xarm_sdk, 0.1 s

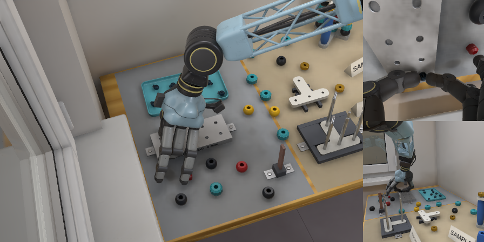R 603 443 805, -16 42 -89, -98 -2 17, 8, tips 0 -17 158, 30 95 176, 0 14 161, -30 94 177. Base. Camera -47 462 1715, 62 -6 -78, -19 -98 -8
arm.set_servo_cartesian([602.6, 442.6, 805.5, 169.1, 24.4, -93.6])
arm.set_gripper_position(43)
arm.move_thumb(0.0, -17.3, 158.3)
arm.move_index(30.3, 94.6, 176.4)
arm.move_middle(0.0, 13.6, 160.7)
arm.move_ring(-30.3, 94.1, 176.6)
base.move(0.0, 0.0, 0.0)

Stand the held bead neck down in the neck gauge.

arm.set_servo_cartesian([602.7, 442.7, 805.3, 169.1, 24.4, -93.6])
arm.set_gripper_position(63)
arm.move_thumb(0.0, -19.3, 158.3)
arm.move_middle(0.0, 15.8, 161.0)
arm.move_ring(-30.3, 94.0, 176.6)
base.move(-0.1, 0.0, 0.0)
